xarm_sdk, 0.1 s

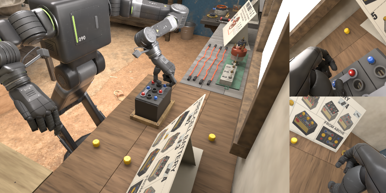R 324 -394 237, 0 0 -100, 100 0 0, 20, tips 15 22 124, 15 72 126, 6 44 74, -10 41 66, -21 39 59. L 404 97 143, 0 0 -100, -99 -11 0, 10, tips 18 -30 105, 18 -66 106, 7 -44 72, -10 -41 64, -22 -39 58. Base. Camera 780 -587 671, -46 65 -61, 81 58 2
right.set_servo_cartesian([324.0, -393.9, 237.1, 179.8, -0.1, 89.8])
right.set_gripper_position(180)
right.move_thumb(14.9, 22.3, 124.1)
right.move_index(15.2, 71.6, 125.6)
right.move_middle(6.1, 43.6, 74.0)
right.move_ring(-9.8, 40.5, 66.0)
right.move_little(-21.5, 39.1, 59.3)
left.set_servo_cartesian([403.9, 97.1, 143.3, -179.9, 0.1, -83.4])
left.set_gripper_position(91)
left.move_thumb(17.6, -29.7, 105.1)
left.move_index(17.5, -66.3, 106.1)
left.move_middle(6.6, -43.8, 71.6)
left.move_ring(-9.8, -40.7, 63.6)
left.move_little(-21.6, -39.4, 57.5)
base.move(0.0, 0.0, 0.0)

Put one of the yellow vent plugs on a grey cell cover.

right.set_servo_cartesian([324.1, -394.0, 237.3, 179.8, -0.1, 89.8])
right.set_gripper_position(178)
right.move_thumb(15.0, 22.3, 124.1)
right.move_index(15.2, 70.8, 125.5)
right.move_middle(6.3, 43.5, 74.1)
right.move_ring(-9.9, 40.5, 66.1)
right.move_little(-21.3, 39.0, 58.8)
left.set_servo_cartesian([403.7, 96.8, 170.0, -180.0, 0.1, -83.4])
left.set_gripper_position(123)
left.move_thumb(17.3, -26.9, 106.3)
left.move_index(16.9, -68.0, 107.4)
left.move_middle(6.6, -43.8, 74.7)
left.move_ring(-9.8, -40.0, 66.2)
left.move_little(-21.5, -38.8, 59.7)
base.move(0.2, 0.0, 0.0)
